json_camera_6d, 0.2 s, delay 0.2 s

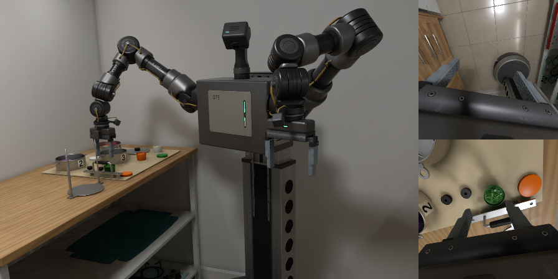R -473 66 1818, 4 98 21, 89 6 -45, 68. L 205 68 1011, 5 98 21, -72 -11 68, 110. Base. Camera 1368, -4 -98 -21
{"right": {"position": [-0.473, 0.066, 1.818], "rotation": [0.454, -0.202, 0.868, 0.890, 0.059, -0.452], "gripper": 0.068}, "left": {"position": [0.205, 0.068, 1.011], "rotation": [-0.688, 0.181, -0.703, -0.724, -0.111, 0.680], "gripper": 0.110}, "base": [0.000, 0.000, 0.000]}

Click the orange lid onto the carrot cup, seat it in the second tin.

{"right": {"position": [-0.389, 0.086, 1.784], "rotation": [0.437, -0.204, 0.876, 0.898, 0.048, -0.436], "gripper": 0.068}, "left": {"position": [0.205, 0.068, 1.011], "rotation": [-0.688, 0.181, -0.703, -0.724, -0.112, 0.680], "gripper": 0.110}, "base": [0.000, 0.000, 0.000]}
